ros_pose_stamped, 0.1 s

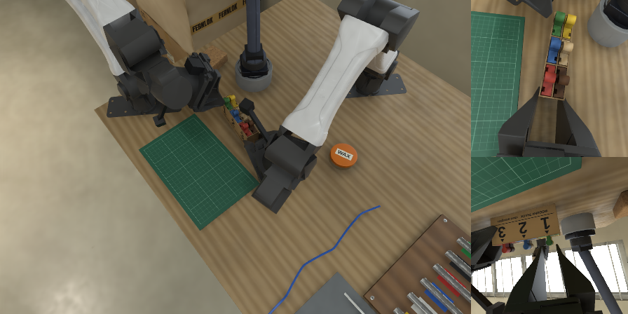R 133 -99 84, -32 78 -54, -92 -39 -1, 23. L 216 -26 29, -56 -28 -78, -44 90 -1, 32. Camera 594 -69 647, -48 0 -88, 7 100 -4
right_pose: {position: {x: 0.1332, y: -0.0987, z: 0.0839}, orientation: {x: -0.734, y: 0.482, z: 0.396, w: 0.268}}
right_gripper: {position: 0.0232}
left_pose: {position: {x: 0.2160, y: -0.0256, z: 0.0292}, orientation: {x: 0.210, y: -0.919, z: 0.077, w: 0.323}}
left_gripper: {position: 0.0318}

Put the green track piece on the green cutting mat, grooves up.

right_pose: {position: {x: 0.1330, y: -0.0977, z: 0.0835}, orientation: {x: -0.734, y: 0.482, z: 0.396, w: 0.269}}
left_pose: {position: {x: 0.2161, y: -0.0257, z: 0.0290}, orientation: {x: 0.210, y: -0.919, z: 0.077, w: 0.323}}
left_gripper: {position: 0.0309}
